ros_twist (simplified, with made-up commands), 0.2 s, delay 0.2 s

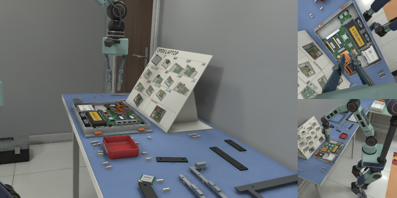R 491 -125 129, 1 0 -100, -81 59 -1, 20. Base. Camera -89 -987 329, 65 73 -23, 76 -65 7

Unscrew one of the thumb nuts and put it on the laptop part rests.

twist: {linear: {x: 0.009, y: 0.006, z: -0.055}, angular: {x: 0.00, y: 0.00, z: -0.74}}
gripper: {position: 0.020}
cmd_vel: {linear: {x: 0.000, y: 0.000}, angular: {z: 0.00}}
